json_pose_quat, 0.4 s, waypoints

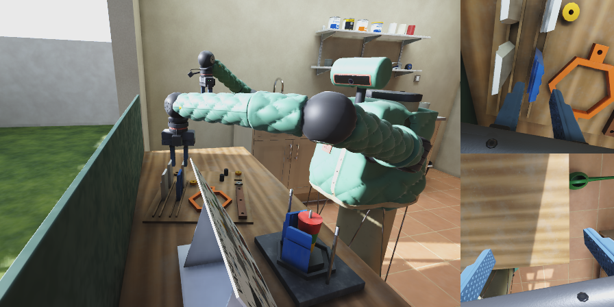R 568 -558 1174, 0 0 -100, 0 -100 0, 110. L 822 -75 1010, 0 0 -100, -93 36 0, 32. Camera 991 786 1344, -37 -87 -32, -92 38 3
{"right": {"position": [0.568, -0.558, 1.174], "rotation": [0.000, -1.000, 0.000, 0.001], "gripper": 0.110}, "left": {"position": [0.822, -0.075, 1.010], "rotation": [0.000, -0.565, 0.825, -0.001], "gripper": 0.032}}

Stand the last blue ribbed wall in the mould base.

{"right": {"position": [0.569, -0.558, 1.174]}, "left": {"position": [0.823, -0.075, 0.972], "rotation": [0.000, -0.565, 0.825, 0.001]}}
